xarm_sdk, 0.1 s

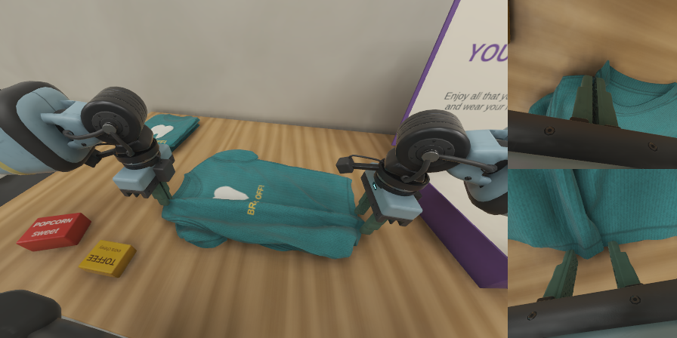R 495 -181 23, 1 0 -100, 100 0 1, 40. L 444 278 39, 0 1 -100, 100 10 0, 3. Base. Head 12 42. Camera 241 18 362, 73 16 -67, 21 -98 0
right.set_servo_cartesian([495.5, -180.7, 22.8, 179.7, -0.1, 90.3])
right.set_gripper_position(306)
left.set_servo_cartesian([443.9, 277.9, 39.3, 179.9, -0.3, 95.7])
left.set_gripper_position(24)
base.move(0.0, 0.0, 0.0)
head.move(12.1, 42.0)

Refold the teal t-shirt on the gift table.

right.set_servo_cartesian([494.2, -182.0, 33.4, 179.7, -0.1, 90.3])
right.set_gripper_position(326)
left.set_gripper_position(1)
base.move(0.1, 0.1, 0.0)
